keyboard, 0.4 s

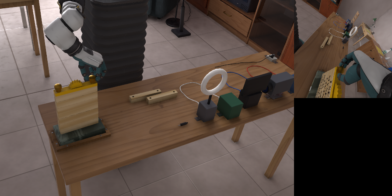R -148 699 957, 0 100 0, 97 0 25, 23, tips 15 26 124, 24 63 126, 7 65 125, -10 40 66, -21 39 59. Base. Camera 968, 5 63 77, 100 -8 0

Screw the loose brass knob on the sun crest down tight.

> a1 e35 x18 thumb 1 11 -3 index -1 -5 -2 middle 0 -5 -2 ring 0 0 -4 little 1 1 -4
